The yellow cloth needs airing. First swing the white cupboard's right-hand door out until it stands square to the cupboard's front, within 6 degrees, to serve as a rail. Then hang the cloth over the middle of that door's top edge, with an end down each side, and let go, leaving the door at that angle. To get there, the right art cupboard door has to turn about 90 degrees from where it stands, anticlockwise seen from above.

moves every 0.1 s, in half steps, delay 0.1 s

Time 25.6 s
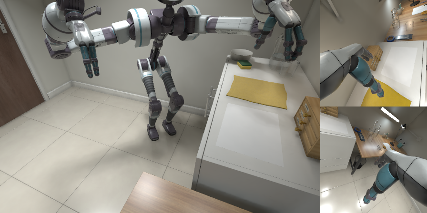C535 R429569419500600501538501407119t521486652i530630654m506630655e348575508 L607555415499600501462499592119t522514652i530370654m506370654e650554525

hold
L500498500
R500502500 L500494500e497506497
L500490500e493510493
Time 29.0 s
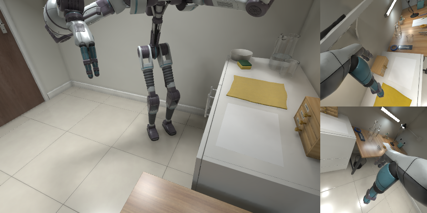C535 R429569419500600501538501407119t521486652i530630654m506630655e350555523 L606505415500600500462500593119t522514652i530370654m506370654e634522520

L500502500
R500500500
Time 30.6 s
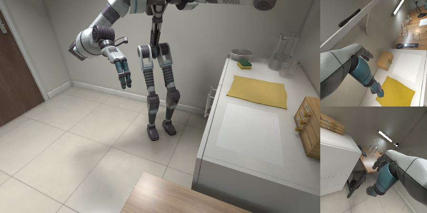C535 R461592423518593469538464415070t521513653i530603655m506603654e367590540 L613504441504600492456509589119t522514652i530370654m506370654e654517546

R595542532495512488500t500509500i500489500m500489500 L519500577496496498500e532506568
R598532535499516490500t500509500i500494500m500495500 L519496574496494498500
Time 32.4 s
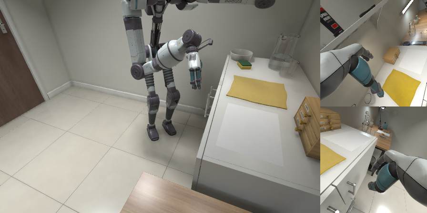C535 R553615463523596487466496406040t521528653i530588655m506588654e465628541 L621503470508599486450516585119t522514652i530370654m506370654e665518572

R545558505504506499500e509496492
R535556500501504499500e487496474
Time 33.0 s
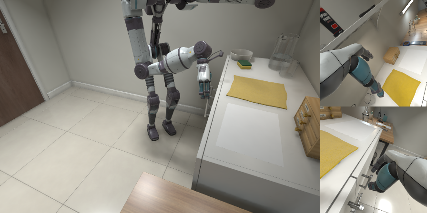C535 R566633463523597490460500408040t521528653i530588655m506588654e470627541 L620503470508599486450516585119t522514652i530370654m506370654e665518573

R513536493
R507524496
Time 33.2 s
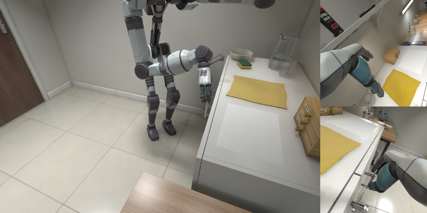C535 R568637463523597490460500408040t521528653i530588655m506588654e470627542 L620503470508599486450516585119t522514652i530370654m506370654e665518573

hold
hold
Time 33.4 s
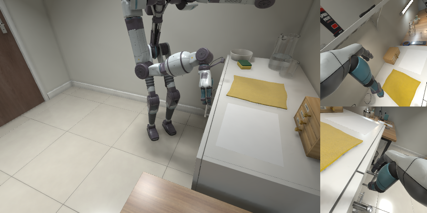C535 R569640462523597490460500408040t521528653i530588655m506588654e470627542 L620503470508599486450516585119t522514652i530370654m506370654e665518573

R500500500t500501500i500499500
R503500503t500504500i500496500m500497500
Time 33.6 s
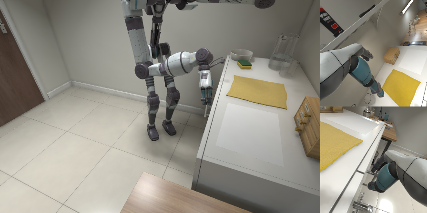C535 R569640462523597490460500408040t521528653i530588655m506588654e470627542 L620503470508599486450516585119t522514652i530370654m506370654e665518573

R504500504t500505500i500494500m500496500
Rt500505500i500494500m500495500
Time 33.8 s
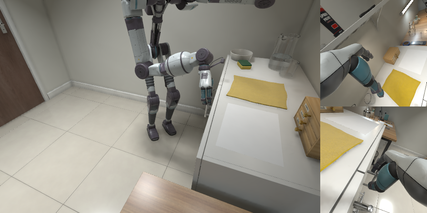C535 R569640463523597490460500408036t521530653i530586655m506587654e470627542 L620503470508599486450516585119t522514652i530370654m506370654e665518573

Rt500504500i500494500m500496500
Rt500504500i500494500m500496500
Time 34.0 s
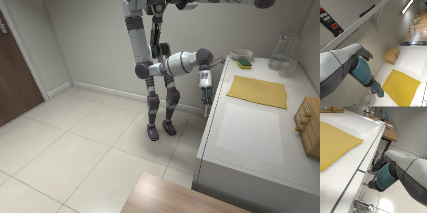C535 R570640463523597490460500408029t521533653i530582655m506584654e470627543 L620503470508599486450516585119t522514652i530370654m506370654e665518573

Rt500504500i500494500m500496500
Rt500504500i500494500m500496500
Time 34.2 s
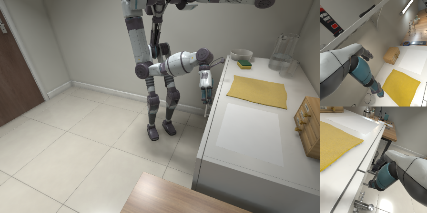C535 R570640463523597490460500408024t522535653i530578655m506581654e470627543 L620503470508599486450516585119t522514652i530370654m506370654e665518573

Rt500504500i500494500m500496500
Rt500504500i500494500m500495500
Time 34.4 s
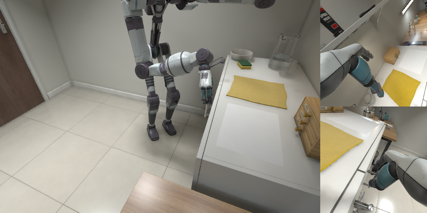C535 R570640463523597490460500408019t522538653i530574655m506579654e470627543 L620503470508599486450516585119t522514652i530370654m506370654e665518573

Rt500504500i500494500m500495500
Rt500504500i500494500m500495500
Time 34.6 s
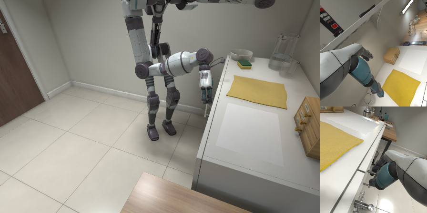C535 R570640463523597490460500408013t522540653i530571655m506576654e470627543 L620503470508599486450516585119t522514652i530370654m506370654e665518573

Rt500505500i500494499m500495500
Rt499505500m500495500
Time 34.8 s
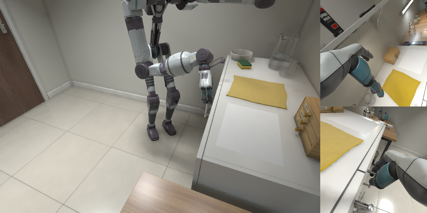C535 R569640463523597490460500408008t522542653i530567655m506574654e470627543 L620503470508599486450516585119t522514652i530370654m506370654e665518573

Rt499505500i500498500m500501500
Rt500505500
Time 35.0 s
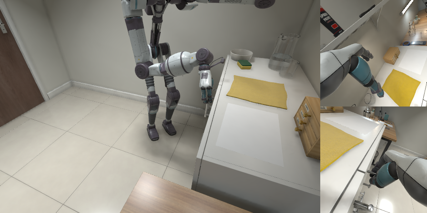C535 R569640463523597490460500408003t521545653i530564654m506572655e470627543 L620503470508599486450516585119t522514652i530370654m506370654e665518573

Rt501505499i500497499m500497499
Rt502514494i500490495m500491497
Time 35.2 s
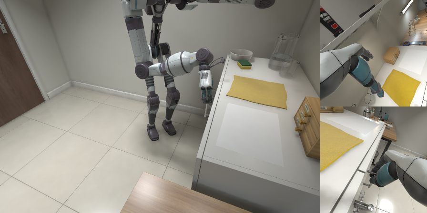C535 R569640463523597490460500408002t521547654i530565655m506574655e470627543 L620503470508599486450516585119t522514652i530370654m506370654e665518573

Rt502522491i499484493m500488496
Rt502522491
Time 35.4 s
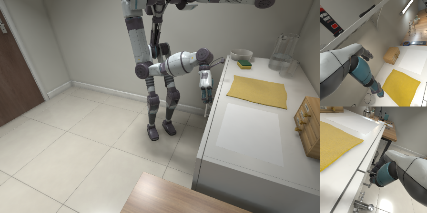C535 R569641463523597490460500408000t522548653i530563654m505572655e470627543 L620503470508599486450516585119t522514652i530370654m506370654e665518573

hold
R497500503t502522491
R486500505500496500500t503526489i500485493m502490495
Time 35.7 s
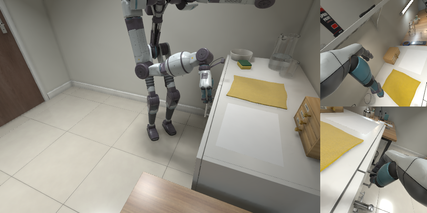C535 R569641463523597490460500408000t522548653i529562654m505571655e470627543 L620503470508599486450516585119t522514652i530370654m506370654e665518573

R471500510500492500500t503529488i500483492m502488495
R460500512500490500500t504532485i499481490m501487494
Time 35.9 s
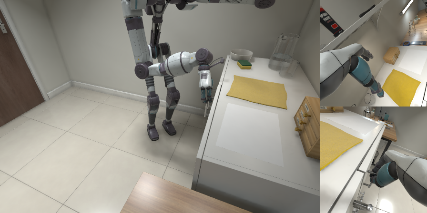C535 R568641463524597490461500408000t522549653i529562654m505571655e469627543 L621503470508599486450516585119t522514652i530370654m506370654e665518573

R451498515500490500500e437508506
R433498518500486500500t503531486i500482492e413506506
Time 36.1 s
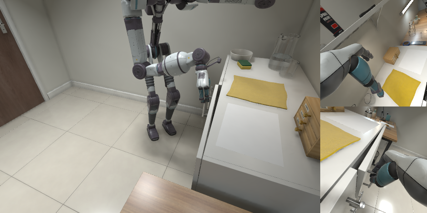C535 R565641464524597491465500406000t522549653i528560653m506571655e464628544 L621503470508599486450516585119t522514652i530370654m506370654e665518573

R411498519499480499500t502531486e388504511
R397498518499476499500e371498513
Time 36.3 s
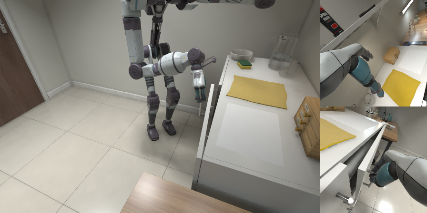C535 R558641466524597492469500405000t523550652i531561653m505570654e456629544 L621504470508599486450516585119t522514652i530370654m506370654e665518573

R392498515500476500500e362488510
R392498509500476500500t501532485i497480490e358476505
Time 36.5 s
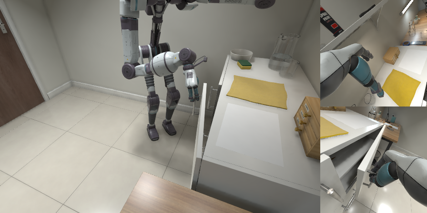C535 R548641468525597494477500403000t523549653i532562654m505569654e443629546 L621504470508599486450516585119t522514652i530370654m506370654e665518573

R392498507499476501500e356466502
R392498501499474501500e354458498
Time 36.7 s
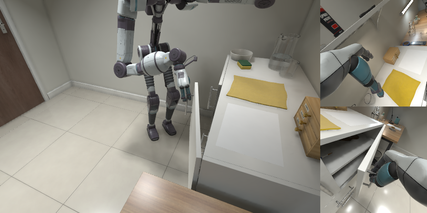C535 R536641469526597497486500401000t523549653i531562654m505569654e428626546 L620503470508599486450516585119t522514652i530370654m506370654e665518573

R393498495500474500500t501530487i498481491e354446495
R391498491500476500500e355432492
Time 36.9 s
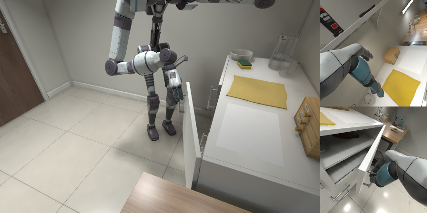C535 R525641470525597499495500400000t522549653i530562654m505569654e412622546 L621503470508599486450516585119t522514652i530370654m506370654e665518573

R393498487500476500500t502532485i498479490m502487494e356418491
R395498483499476499500t501532485e360406487
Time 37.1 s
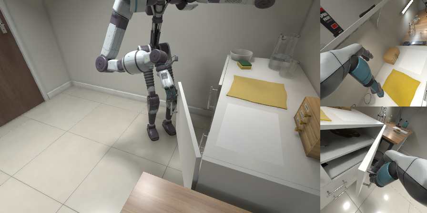C535 R513641469526597501504500400000t523549653i532562654m505569654e397615545 L620503470508599486450516585119t522514652i530370654m506370654e665518573

R395498477499474499500
R395500474500474500500
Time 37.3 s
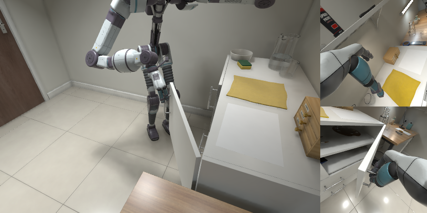C535 R502641467526597504513500401000t523549653i531562654m505570654e382605544 L620503470508599486450516585119t522514652i530370654m506370654e665518573

R395500469500476500500
R397500464499476499500
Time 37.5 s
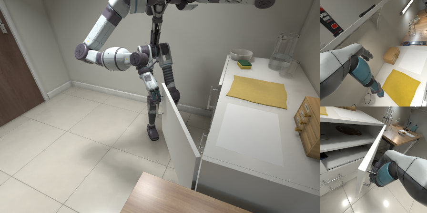C535 R491641464525597506523500403000t523549653i530562654m505570654e369593541 L620503470508599486450516585119t522514652i530370654m506370654e665518572

R398500460499476499500e410352461
R401500455500476500500
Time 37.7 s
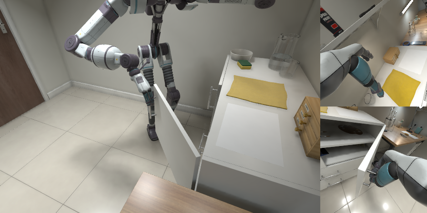C535 R480641460525597508531500405000t523549653i530562654m505570655e358580538 L620503469508599486450516585119t522514652i530370654m506370654e665518572

R403500450500474500500
R405500446499474499500
